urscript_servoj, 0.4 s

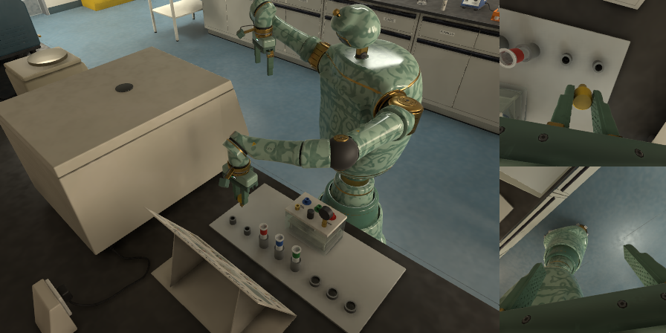R joints 129 58 -79 122 -111 144 -164, 329 -248 361, 0 0 -100, 0 -100 0, 110. L joints 104 26 -102 71 129 -99 99, 590 177 134, 1 0 -100, 42 -91 0, 24. Torso joints 319. Base. Camera 850 1004 990, -26 -72 -64, -93 36 -3
servoj([2.2462, 1.0174, -1.3765, 2.1355, -1.9403, 2.5155, -2.8710]) # right
rq_move(0) # right
servoj([1.8124, 0.4538, -1.7814, 1.2328, 2.2437, -1.7365, 1.7271]) # left
rq_move(199) # left
set_torso([0.319])
set_base([0.000, 0.000, 0.0000])

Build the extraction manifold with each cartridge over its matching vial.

servoj([1.9651, 0.7328, -1.8099, 1.6571, 2.3229, -1.8040, 1.8914]) # left
rq_move(224) # left
